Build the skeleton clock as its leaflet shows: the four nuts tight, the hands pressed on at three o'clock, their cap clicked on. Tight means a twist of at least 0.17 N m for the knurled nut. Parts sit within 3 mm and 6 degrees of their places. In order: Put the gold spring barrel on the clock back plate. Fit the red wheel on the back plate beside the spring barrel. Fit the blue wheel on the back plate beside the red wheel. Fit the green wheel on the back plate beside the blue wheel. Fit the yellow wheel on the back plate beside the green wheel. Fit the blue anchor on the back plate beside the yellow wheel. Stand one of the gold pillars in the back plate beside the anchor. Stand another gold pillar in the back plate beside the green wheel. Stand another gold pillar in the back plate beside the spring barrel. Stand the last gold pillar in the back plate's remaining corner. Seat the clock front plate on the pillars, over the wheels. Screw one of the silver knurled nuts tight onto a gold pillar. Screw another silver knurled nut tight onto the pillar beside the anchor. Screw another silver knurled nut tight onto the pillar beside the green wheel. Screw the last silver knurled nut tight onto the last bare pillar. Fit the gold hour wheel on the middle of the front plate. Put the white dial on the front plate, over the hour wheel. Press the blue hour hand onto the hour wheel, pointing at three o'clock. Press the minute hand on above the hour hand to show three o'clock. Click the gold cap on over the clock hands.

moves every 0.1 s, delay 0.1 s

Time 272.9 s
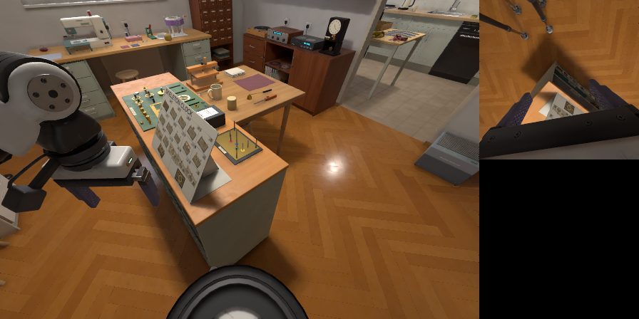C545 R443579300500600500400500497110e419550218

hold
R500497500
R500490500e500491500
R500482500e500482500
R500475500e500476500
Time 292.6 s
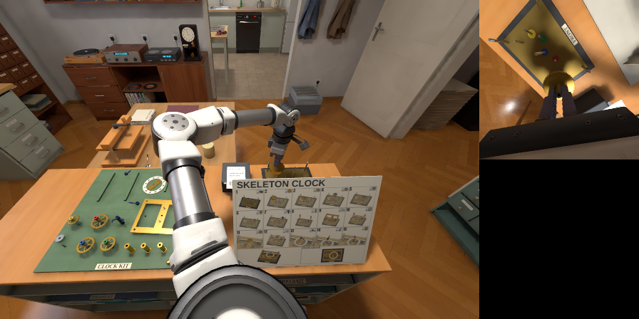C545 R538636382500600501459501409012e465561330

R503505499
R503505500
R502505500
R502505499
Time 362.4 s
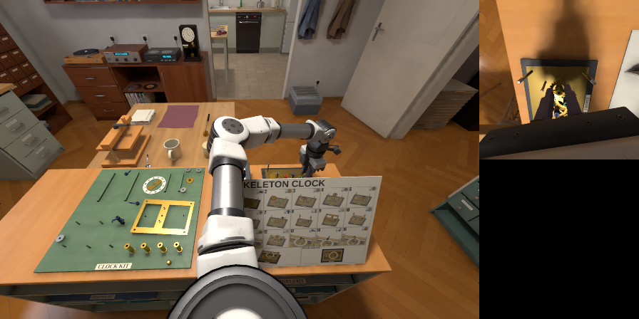C545 R571651379500600502528502404021e493569338

R491461498500498500500
R481458494500496500500
R465470491500496500500
R451486488499496500500
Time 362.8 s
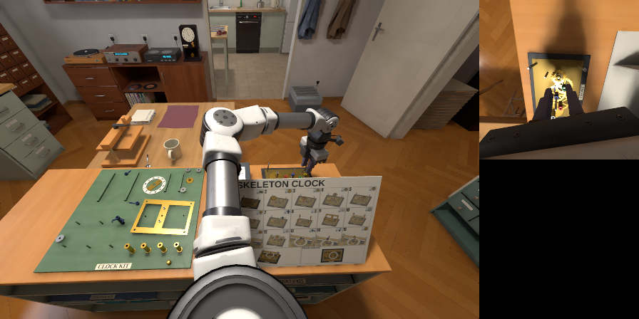C545 R567637378500600502530502405025e488561336

R443498486499496500500
R443501486499495500500
R443502485500495500500
R443502486500496500500
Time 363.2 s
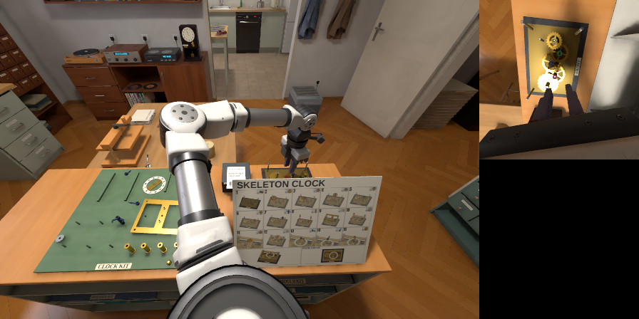C545 R546634373500600502536502407025e468556330

R443502486499496500500
R444502486499496500500
R444503485499496500500
R443503485499496500500
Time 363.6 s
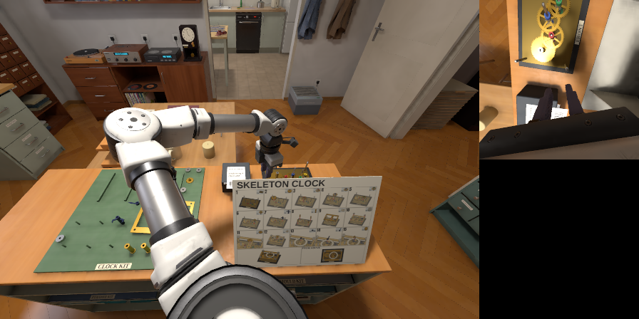C545 R522634367500600502541501409025e449553319

R443502485499495500500
R444502485500495500500
R444502485500496500500
R444502485500496501500
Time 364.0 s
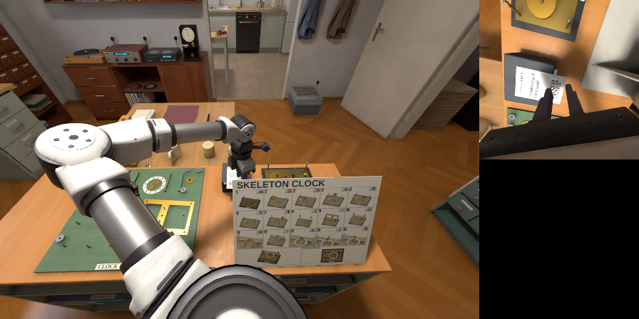C545 R499635360501600501547501412025e433552303

R443502485499496501500
R444502485499496500500
R444502485500496500500
R444502485500495500500
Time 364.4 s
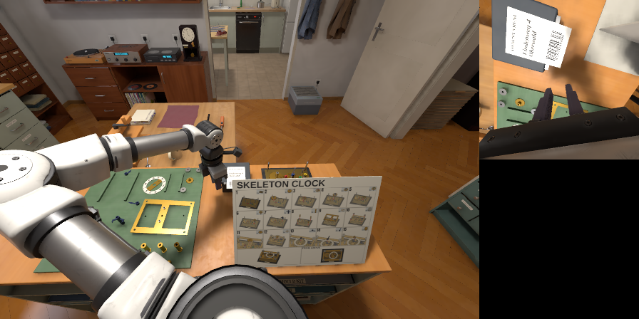C545 R475636354500600501552500415025e422551286

R444502484500495500500
R444503485500496500500
R444503484500496500500
R444502484499496500500
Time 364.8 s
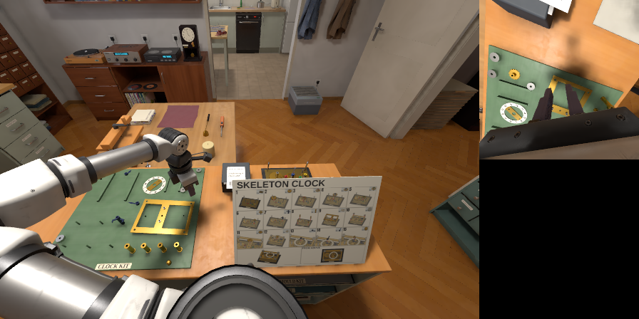C545 R452637347500600501557501418025e416551268

R444502484499496500500
R444502485500496501500
R444503484500495501500
R444502484500495500500
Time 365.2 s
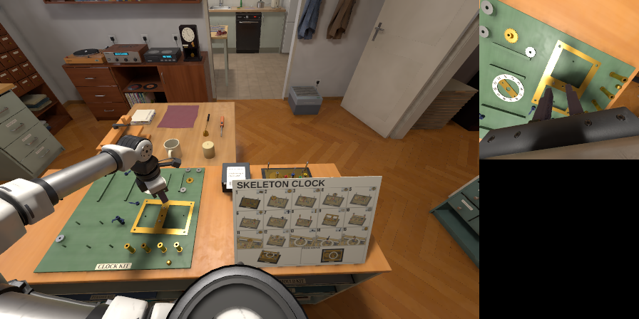C545 R426638340500600501563500422025e413553253

R445503484500496500500
R445503484500496500500
R449503485500496500500
R455504487500496500500
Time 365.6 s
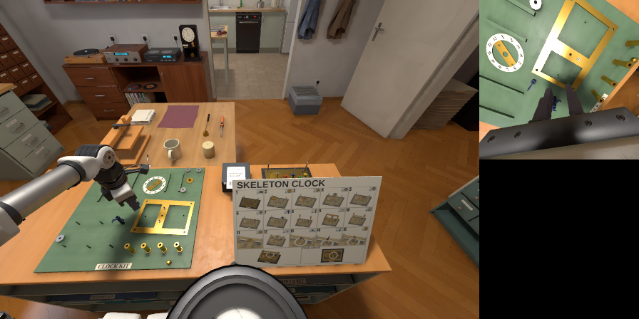C545 R406639333501600500567500426025e412556247

R468508491
R480512495499498501500
R490509498
R496505499
